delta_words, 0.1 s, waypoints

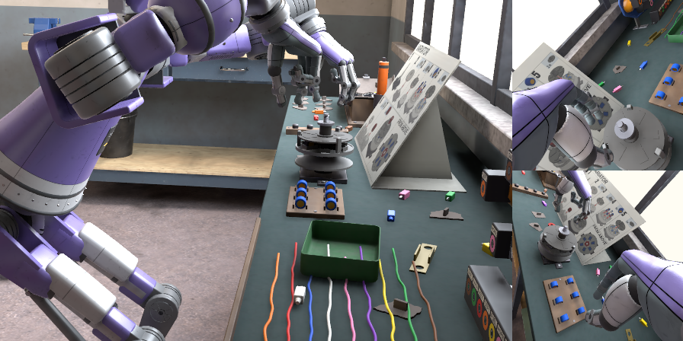R 63 187 1067, 0 100 0, 81 0 58, 10, tips 15 29 125, 16 64 125, 6 44 75, -10 40 66. L 162 233 1341, 0 100 0, -83 0 56, 46, tips 15 -16 124, 24 -77 125, 6 -77 125, -10 -40 66. Base. Camera 400, 1 29 96, 100 -2 0

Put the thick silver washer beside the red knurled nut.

R near 1 tipaway 0 close 1t500501499i500501500m500499499r500500501 L left 10 down 20 near 30 tipaway 0t500500500i500500500m500500500r500500500 B500500500
